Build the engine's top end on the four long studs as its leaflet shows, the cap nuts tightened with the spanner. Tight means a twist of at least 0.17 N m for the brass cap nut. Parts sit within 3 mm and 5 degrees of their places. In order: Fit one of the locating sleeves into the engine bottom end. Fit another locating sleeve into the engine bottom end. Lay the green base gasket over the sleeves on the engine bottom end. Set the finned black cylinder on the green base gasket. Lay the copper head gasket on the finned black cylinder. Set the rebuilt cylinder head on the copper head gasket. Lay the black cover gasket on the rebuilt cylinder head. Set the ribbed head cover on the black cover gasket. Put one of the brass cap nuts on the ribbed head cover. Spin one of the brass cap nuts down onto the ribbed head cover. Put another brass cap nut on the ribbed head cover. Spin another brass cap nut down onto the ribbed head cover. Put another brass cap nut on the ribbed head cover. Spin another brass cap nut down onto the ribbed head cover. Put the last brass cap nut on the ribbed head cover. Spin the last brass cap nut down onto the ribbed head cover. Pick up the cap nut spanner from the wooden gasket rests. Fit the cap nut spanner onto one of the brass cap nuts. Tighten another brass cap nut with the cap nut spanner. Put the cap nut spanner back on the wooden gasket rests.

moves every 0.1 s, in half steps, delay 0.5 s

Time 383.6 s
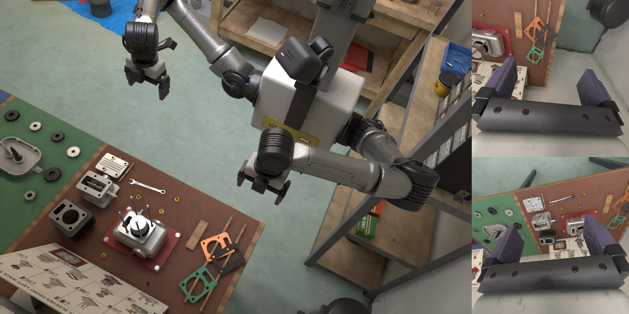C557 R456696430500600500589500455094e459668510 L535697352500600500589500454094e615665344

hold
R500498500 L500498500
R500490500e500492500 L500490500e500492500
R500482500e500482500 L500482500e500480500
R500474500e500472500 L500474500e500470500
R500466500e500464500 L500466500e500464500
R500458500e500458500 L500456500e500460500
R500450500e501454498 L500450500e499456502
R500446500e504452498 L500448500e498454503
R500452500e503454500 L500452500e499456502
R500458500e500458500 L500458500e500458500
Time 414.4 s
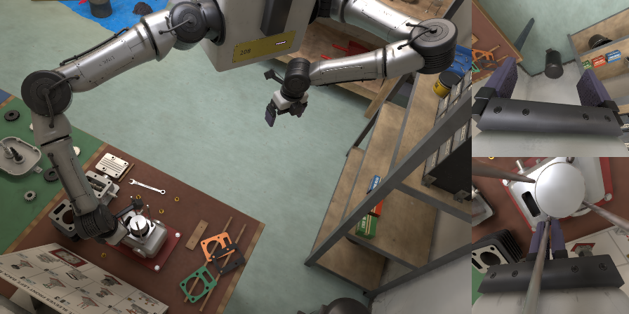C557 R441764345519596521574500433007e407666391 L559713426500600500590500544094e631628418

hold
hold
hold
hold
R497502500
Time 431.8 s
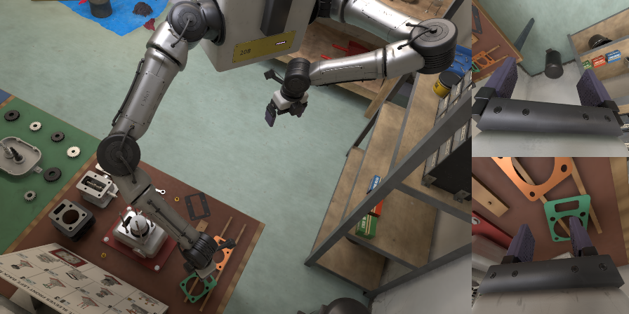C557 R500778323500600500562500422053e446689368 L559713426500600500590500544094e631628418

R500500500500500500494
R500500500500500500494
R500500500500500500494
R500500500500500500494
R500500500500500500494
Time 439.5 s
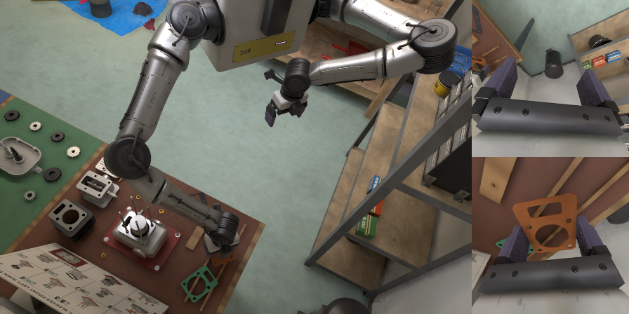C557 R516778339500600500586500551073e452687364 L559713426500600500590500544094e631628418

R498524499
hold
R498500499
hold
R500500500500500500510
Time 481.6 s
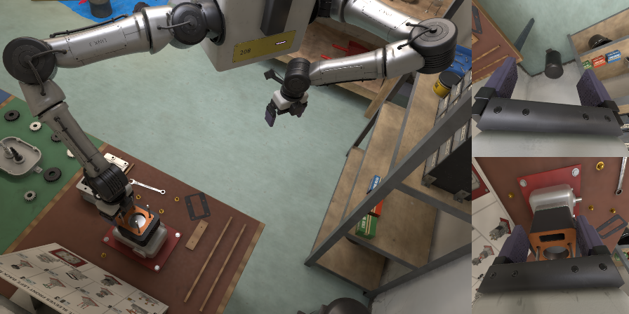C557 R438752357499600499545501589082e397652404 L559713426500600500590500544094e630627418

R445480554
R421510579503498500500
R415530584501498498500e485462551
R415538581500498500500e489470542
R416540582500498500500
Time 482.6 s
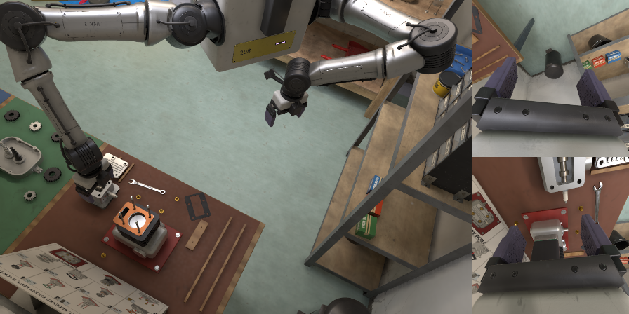C557 R415752380500600500542500591086e392638419 L559713426500600500590500544094e631627418

R498520503
hold
hold
hold
R501522498
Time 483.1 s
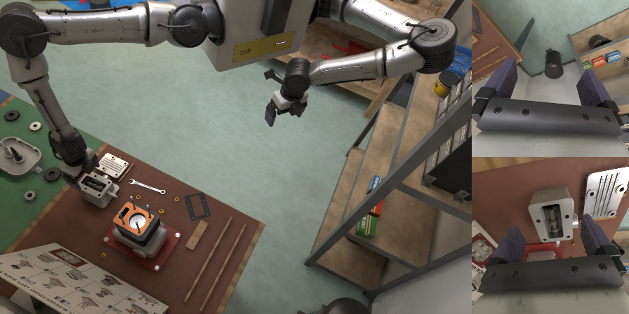C557 R403766393500600500542500591086e393642415 L559713426500600500590500544094e631627418

R500546500
R502554501
R502548501
R500538500
R500530500
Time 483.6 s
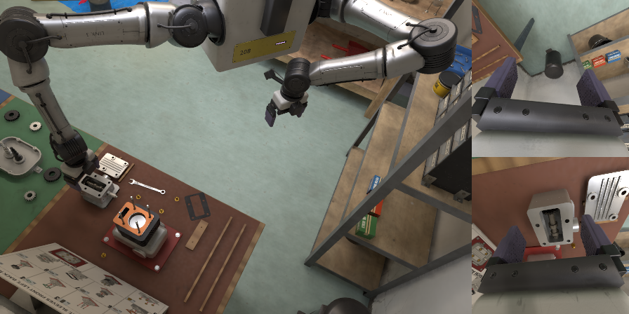C557 R402769393500600500542500591086e393644414 L559713426500600500590500544094e631627418

R500516500
hold
R500500500500498500500
hold
R500500500500500500460
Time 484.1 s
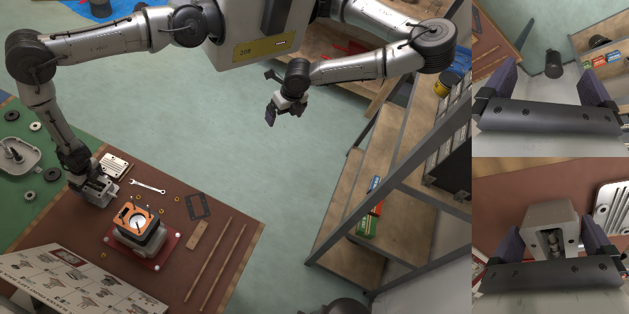C557 R403781393500600500542500591086e396654407 L559713426500600500590500544094e631627418

R500500500500500500460
R498500499500500500460
hold
R500500500500500500460
R501500498500500500490
R501500498500500500490
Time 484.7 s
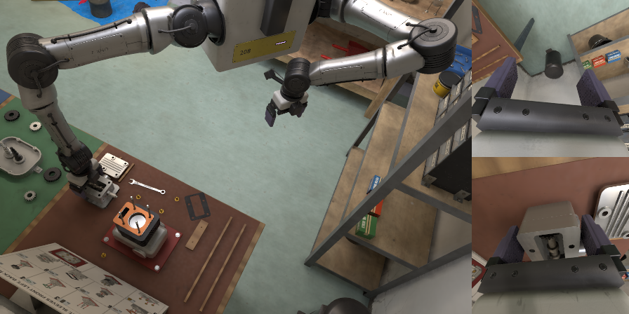C557 R403781393500600500541500591086e396655407 L559713426500600500590500544094e631627418

R501500498500500500490
hold
hold
hold
hold
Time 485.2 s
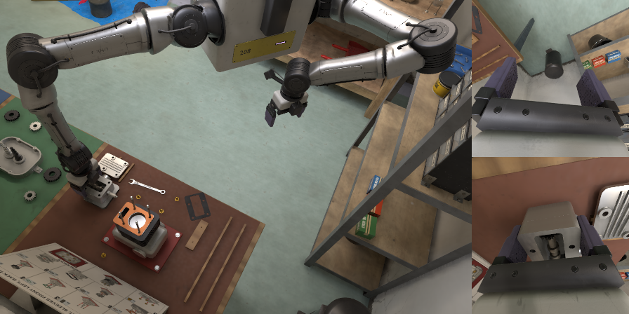C557 R402781393500600500541500591074e396655407 L559713426500600500590500544094e631627418

R500474500
R500444500
R498410499e481426553
R498384499e483412567
R500374500e487404578
R502376497
R511380488
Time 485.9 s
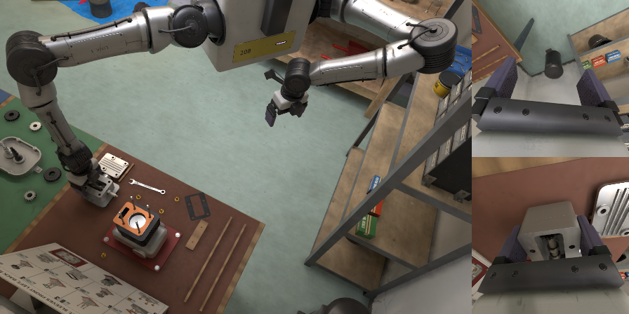C557 R403776393499600500541500591074e395650410 L560713426500600500590500544094e631627418

R521382478
R536390465498502499500e510446547
R547398453
R561414441498502499500
R570428433
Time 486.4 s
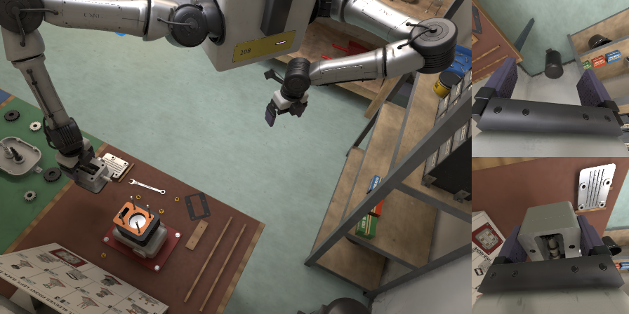C557 R404746392499600500541500591074e392627428 L559713426500600500590500544094e631627418

R581446425500504497500
R583456422
R584462421e496552445
R583468422498502499500e498562439
R577488427e502570434
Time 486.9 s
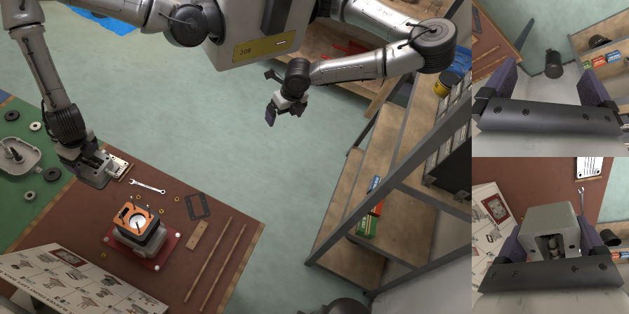C557 R417722380499600500542500591074e394618433 L559713426500600500590500544094e630627418

R565510439498502499500e509566434
R540524463e509548454
R515528486
R500518497
hold
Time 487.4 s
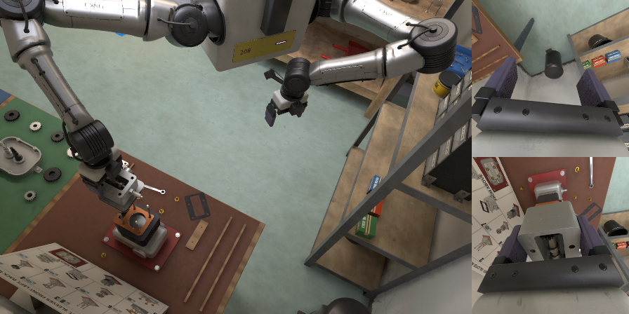C557 R439714360499600501545500590074e394632417 L559713426500600500590500544094e630627418

hold
hold
R500494500500500497500
hold
R498496499498500496500
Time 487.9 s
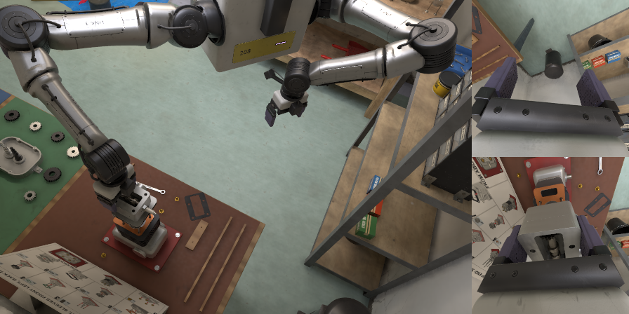C557 R444720355499600501545500589074e395639410 L559713426500600500590500544094e631627418

R498498499
R498504499497500498500
R500510500
R500522500500500497500
R501536498
R500552497
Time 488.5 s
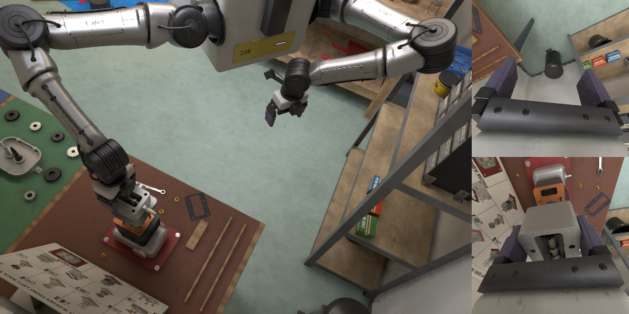C557 R444720355500600500545500589074e395639410 L559713426500600500590500544094e631627418

R500564500
R500560500
R500544500
R500528497
R498518499
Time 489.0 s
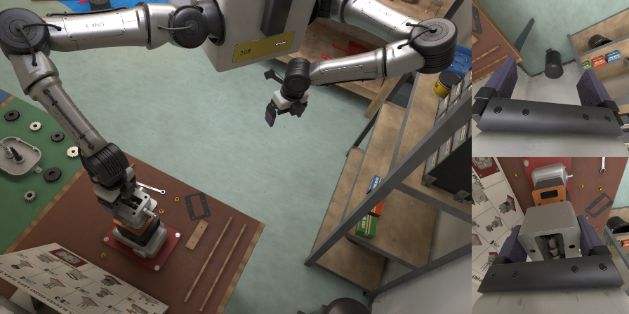C557 R444728355501600500545500589074e396643408 L559713426500600500590500544094e631627418

R500510500
R500502500
hold
hold
R500500497500500500512
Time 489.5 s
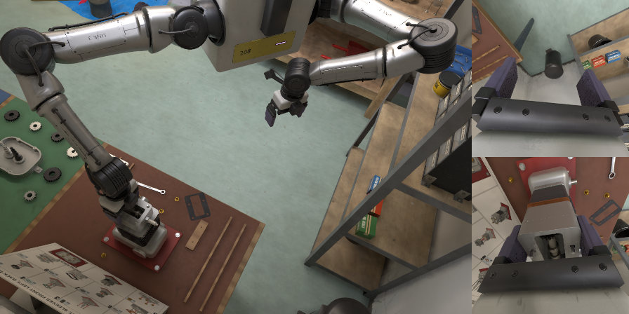C557 R444741355501600500545500589074e397649404 L559713426500600500590500544094e631627418

hold
hold
hold
hold
hold
R500486503
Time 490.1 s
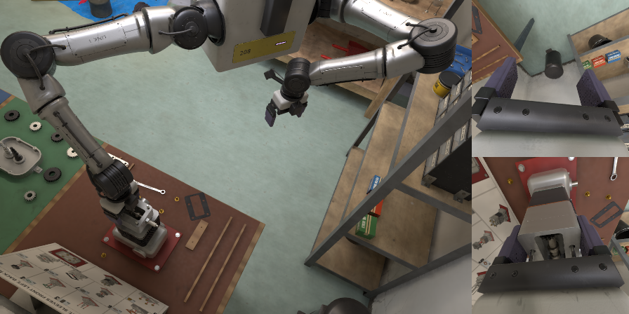C557 R444743355501600500545500589074e397649403 L559713426500600500590500544094e631627418

R500456500
R509432504500504500500
R525420514500512500500
R554432528500522500497
R585460543500536500500
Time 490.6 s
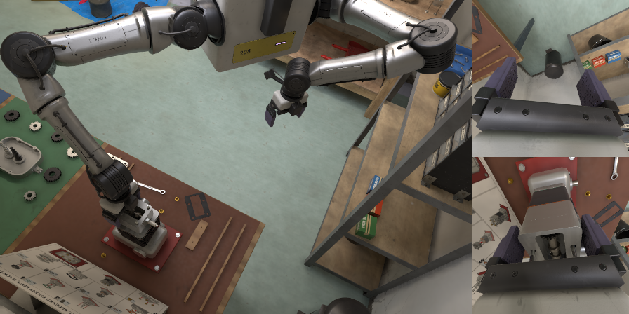C557 R444742355501600500545500589086e397649404 L559713426500600500590500544094e631628418

R607486554500546500500
R613496559503548500500
R611504558503548500500
R610516557501548498500
R605538553500546500500e555600436
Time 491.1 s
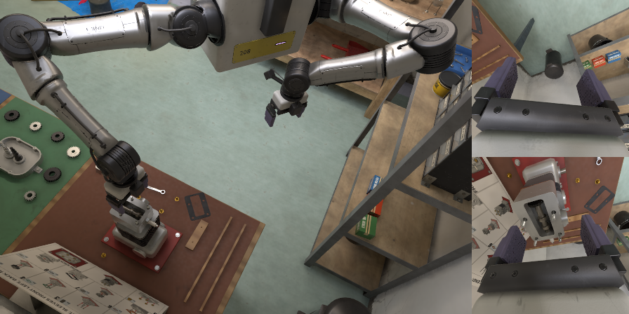C557 R454725360500600499559501581086e396644406 L559713426499600500590500544094e631628418

R594562548500540500500e562606444
R574586538500532500500
R548608529503522500500
R528618516501514498500
R511624506
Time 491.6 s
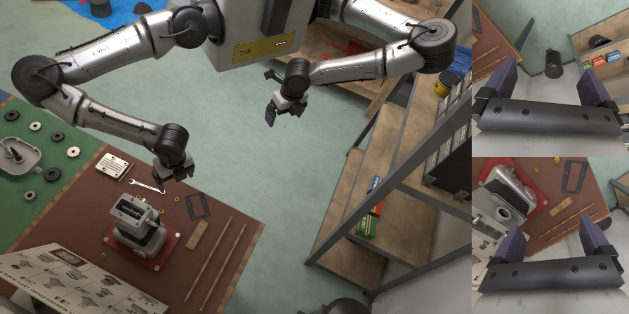C557 R484728375500600499588500548083e405666392 L559713426500600500590500544094e630627418

R502624501
R500624500
R500608500
R498584499
R497550500e513518502
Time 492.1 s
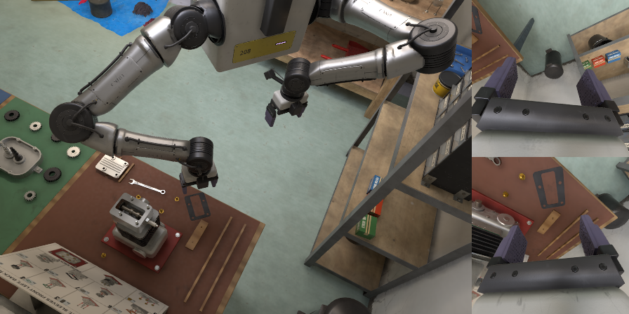C557 R496757381500600500595500531083e417689388 L559713426500600500590500544094e630627418

R498520499
hold
hold
hold
R500520500
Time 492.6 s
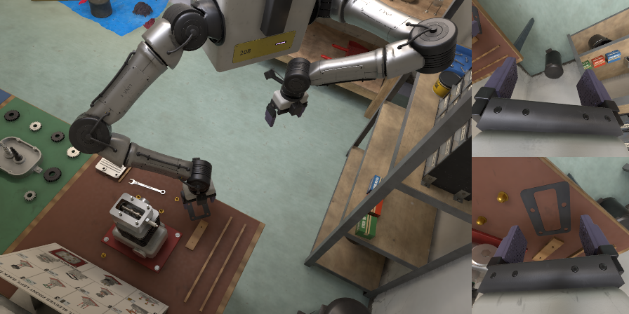C557 R496782381500600500595500531083e423700391 L559713426500600500590500544094e631627418

R500540500
R499542502502500501500
R499530502
R498516499
R500506500
hold
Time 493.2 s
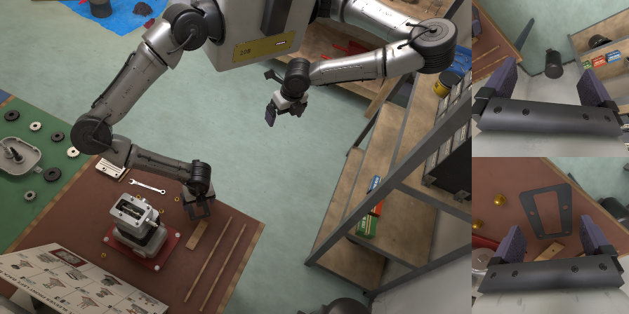C557 R496785381500600500595500531083e424702391 L559713426500600500590500544094e631627418

R500502500500500500497
hold
hold
hold
R500502500500500500497
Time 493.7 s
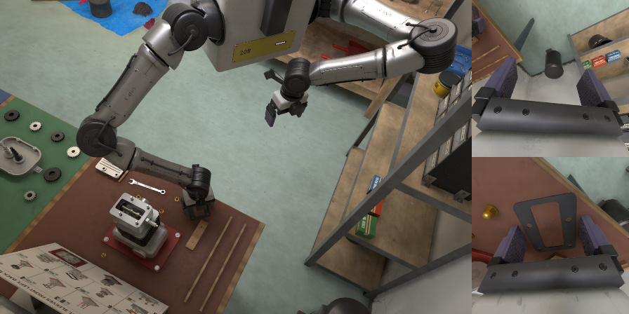C557 R496790381500600500595500531083e425704392 L559713426500600500590500544094e631627418

R500502500500500500497
R500502500500500500497
hold
R500502500500500500497
hold
R500502500500500500497
hold
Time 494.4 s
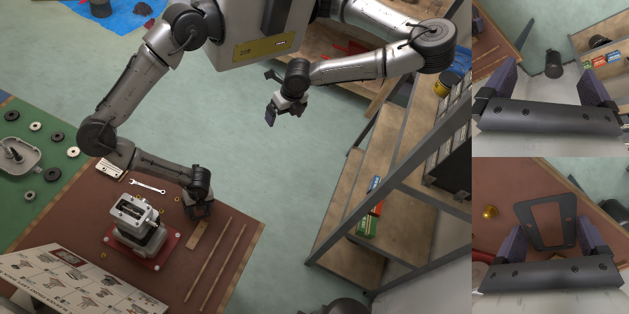C557 R496790381500600500595500531074e425704392 L559713426500600500590500544094e631627418

R500502500500500500497
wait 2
R500478500500500500497
R500448500
R500416500
R500396500
R498386499
R495382496500498500500
R489384492502494501500
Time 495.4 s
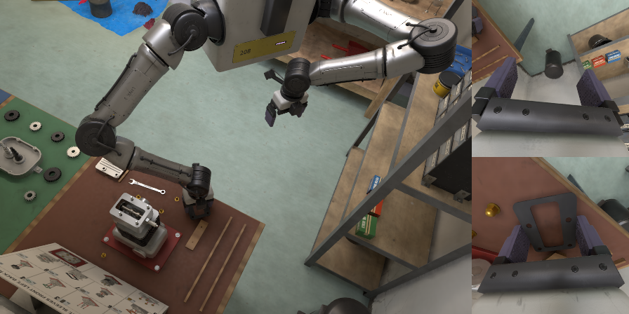C557 R496785381500600500595500531073e424702392 L559713426500600500590500544094e631627418

R478386486502488501500
R462392474500480500500
R446402465500474500500
R431416456500468500500
R423430450500462500500
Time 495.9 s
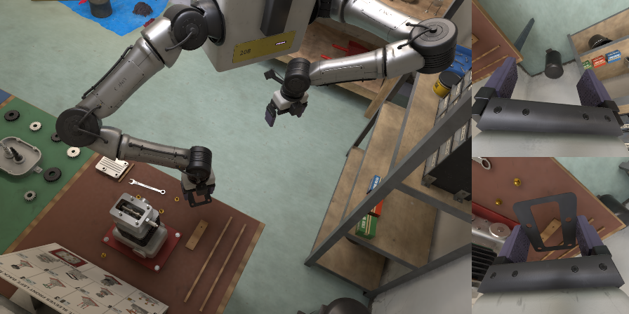C557 R495756381500600500594500533073e416688389 L559713426499600500590500544094e631627418

R412446444502458501500
R407458441500454500500
R404464438500454500500
R405470440500454500500
R415492444500458500500
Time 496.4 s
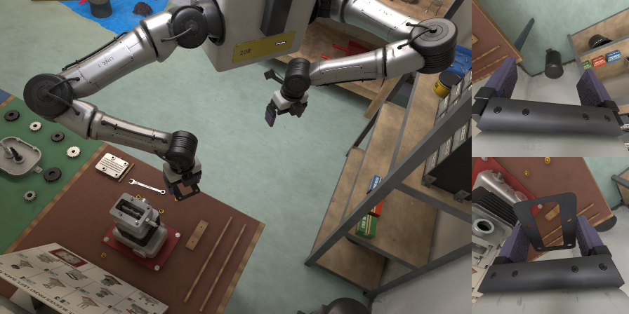C557 R480731371500600500583500556073e404664394 L559713426499600500590501544094e631627418

R427514453499464502500
R458530473499478502500
R486532489
R498524499500498500500
hold
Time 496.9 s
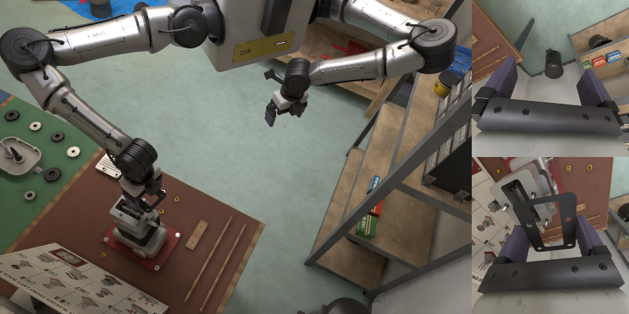C557 R455723355500600500554500584073e397646404 L559713426499600500590501544094e631627418

hold
hold
R503502500
R503504500
R503510500
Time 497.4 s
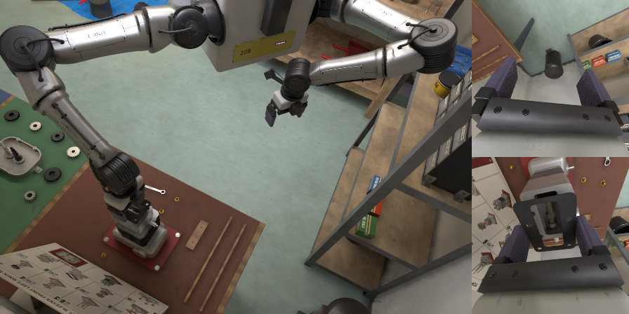C557 R449729352500600500545500589073e397647404 L559713426500600500590500544094e631627418

R500518500
R500520500
R500520500
R500520500
R500520500
hold
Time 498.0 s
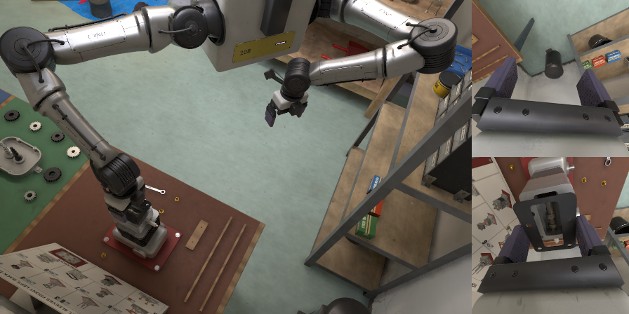C557 R450731352500600500545500589073e398648403 L559713426500600500590500544094e631627418

R500504500
hold
hold
R500500503500500500513
hold
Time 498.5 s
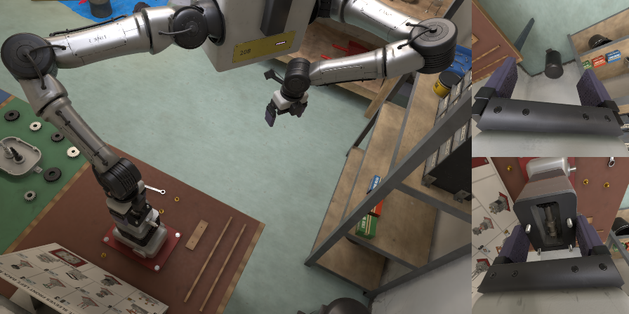C557 R450736352500600500545500589073e398651402 L559713426500600500590500544094e631627418

R500500500
hold
R500496500
R500480500
R500466500
R498474499
